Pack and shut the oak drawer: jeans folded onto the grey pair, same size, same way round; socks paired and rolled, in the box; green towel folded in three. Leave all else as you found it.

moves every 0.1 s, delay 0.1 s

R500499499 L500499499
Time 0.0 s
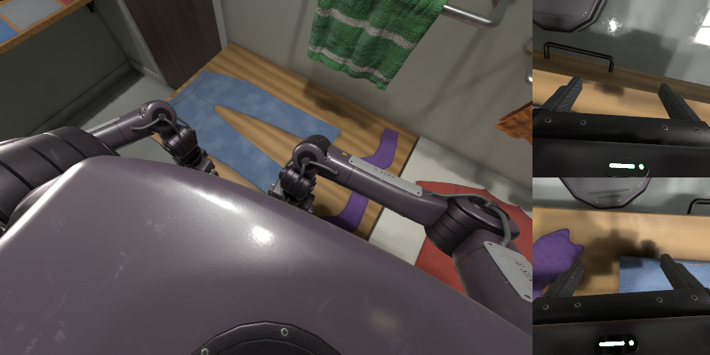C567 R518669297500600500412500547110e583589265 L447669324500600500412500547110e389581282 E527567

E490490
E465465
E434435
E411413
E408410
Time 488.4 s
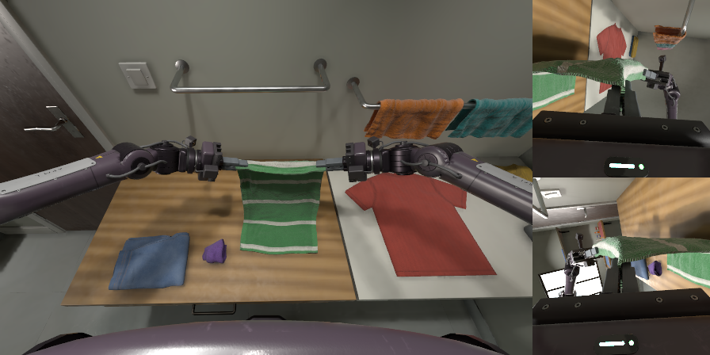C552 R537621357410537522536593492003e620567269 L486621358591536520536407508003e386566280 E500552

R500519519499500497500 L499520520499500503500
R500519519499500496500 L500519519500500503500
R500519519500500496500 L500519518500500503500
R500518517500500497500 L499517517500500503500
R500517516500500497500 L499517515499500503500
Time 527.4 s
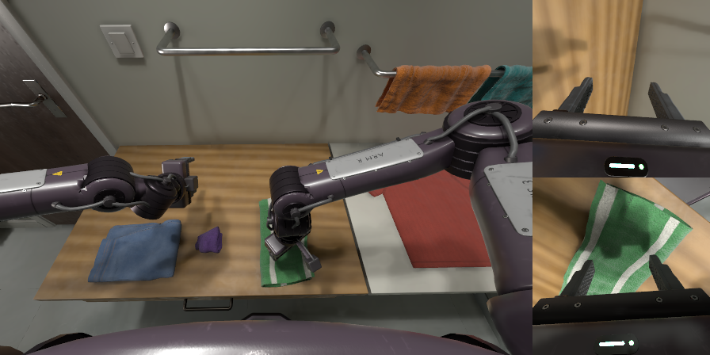C552 R515650306506599513423513438074e576549308 L447621348500564577500423564080e377545270 E500552

R508491508510488495497e490486502
R510491508509488495500e492488501
R511491509509488495496e494483500
R513491511509489495500
R513491513509489495496
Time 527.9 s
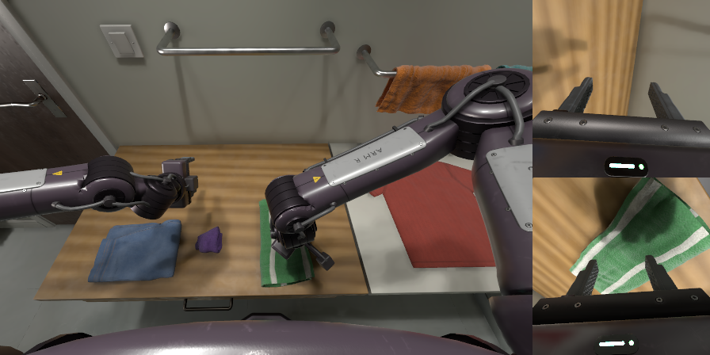C552 R520645311511594532440531426067e572540308 L447621348500564576501424564080e377545270 E500552

R514492514509488495500
R516493515509488494497
R518493517509489494500
R518494517509489495496
R519494519510488495500e516490494
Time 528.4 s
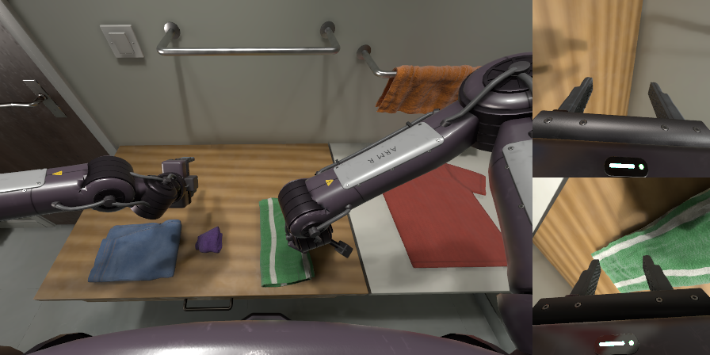C552 R529641320511586549461549422056e576536306 L447621348500564576501424564080e377545270 E500552

R520495520510488495496e518492493
R521495521509489495500e532502489
R522496521509489495497e545510483
R524497522509488495500e552510475 L501499499
R524498523509488495496e549505471
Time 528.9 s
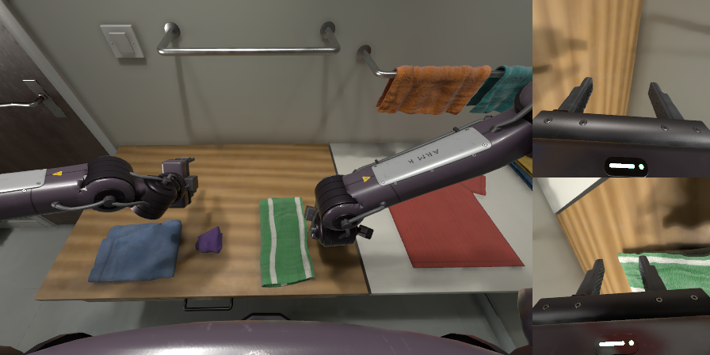C552 R542639334505574567486567427045e595537298 L447621348500564576501424564080e377545270 E500552

R523497524509488495500e539497472
R522497523508489495500e533495471
R515497516506493497500e522500480
Re508500492
R499499501
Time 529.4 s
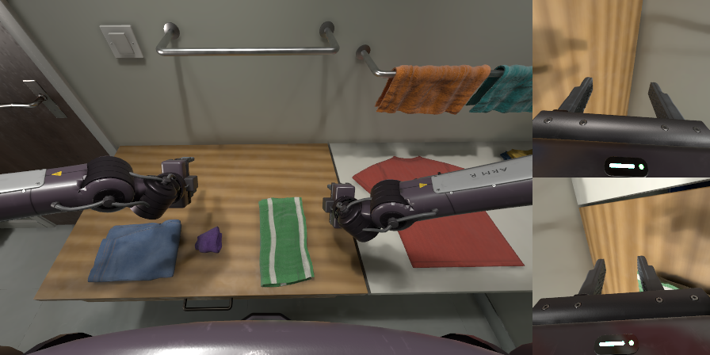C552 R549638342501567574499574433045e609537287 L447621348500564576501424564080e377546270 E500552

R498500499500499500500
hold
hold
hold
hold
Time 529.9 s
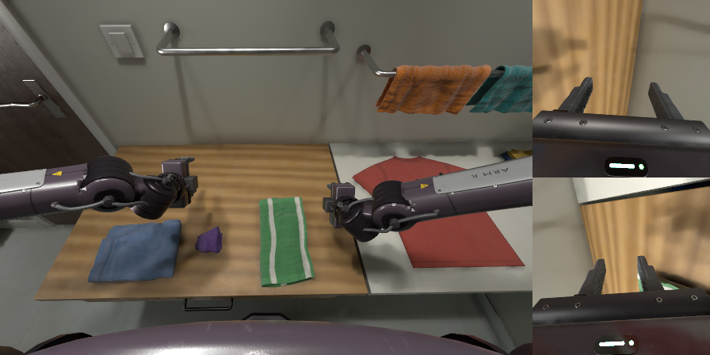C552 R549638342500567574499574433045e609536287 L447621348500564576501424564080e377546270 E500552

hold
hold
R501500499
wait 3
B498502500
B493507500
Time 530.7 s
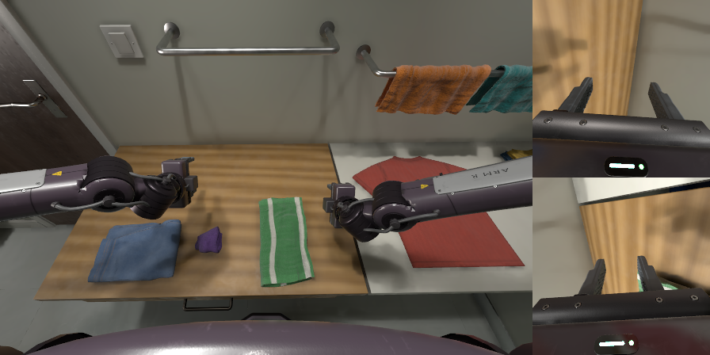C552 R549639342500567574499574433045e609536287 L447621348500564576501424564080e377546270 E500552

B487513500
B481519500
B475524500
B470529499
R499499499 B466533499
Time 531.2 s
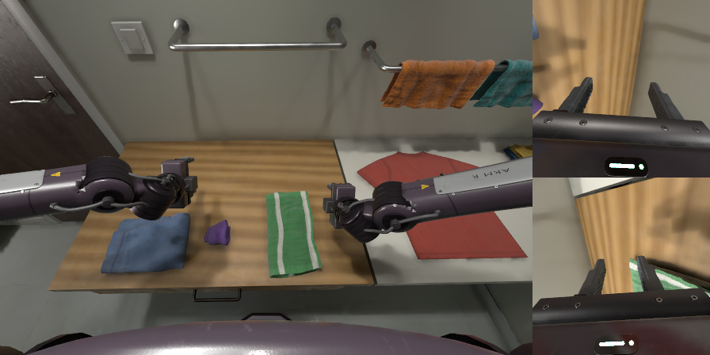C552 R549639342500567574499574433045e607536284 L446621348500564576501424564080e375546267 E500552

B462537499
B458540500
B455543500
B453546499
B452548499
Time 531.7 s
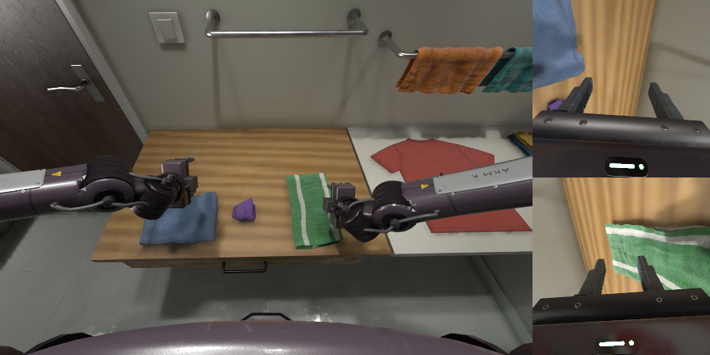C552 R549639342500567574499574433045e606536284 L447621348500564576501424564080e374546267 E500552

B451548499
B450548500
B450548499
B451548499
B453546499
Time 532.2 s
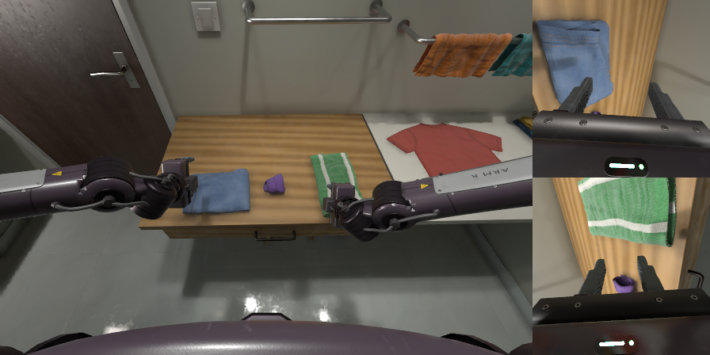C552 R549639342500567574499574433045e606536284 L447621348500564576501424564080e374546267 E500552

B456543500
B459540499
B462537499
B466533499
B471528500
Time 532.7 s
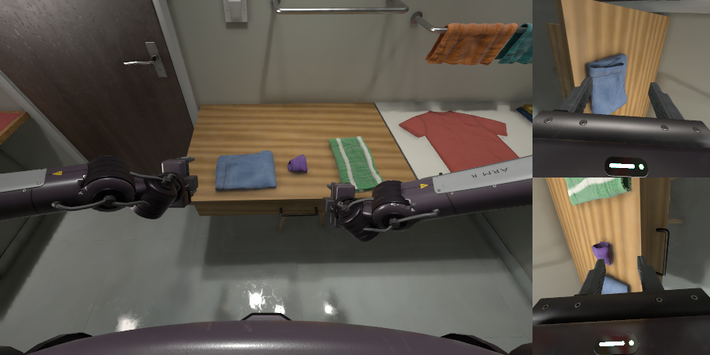C552 R549639343501567574499574433045e608536285 L447621349500564576501424564080e376546269 E500552

B476523500
B482518500
B487513500
B493507500
hold
